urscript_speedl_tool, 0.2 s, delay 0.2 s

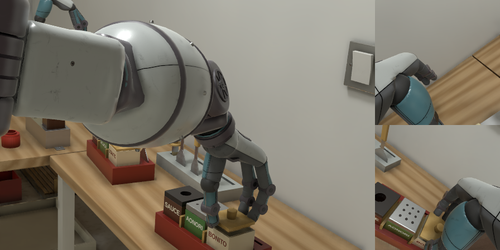R 102 409 875, 0 100 0, 80 0 60, 54, tips 23 21 154, 30 95 155, 5 94 157. L -354 252 1608, 0 100 0, -90 0 -44, 119, tips 21 14 152, 30 -130 154, 6 -130 154. Base. Camera 516, 2 29 96, 100 -7 0

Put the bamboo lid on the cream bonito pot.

speedl(in_tool([0.003, 0.007, 0.017, 0.00, -0.08, -0.04]), a=5) # right
rq_move(171) # right
set_thumb([0.000, 0.000, 0.000]) # right
set_index([0.000, 0.000, 0.000]) # right
set_middle([0.000, 0.000, 0.000]) # right
speedl(in_tool([0.000, 0.000, 0.000, 0.00, 0.00, 0.00]), a=5) # left
rq_move(0) # left
set_thumb([0.000, 0.000, 0.000]) # left
set_index([0.000, 0.000, 0.000]) # left
set_middle([0.000, 0.000, 0.000]) # left
set_base([0.000, 0.000, 0.00])
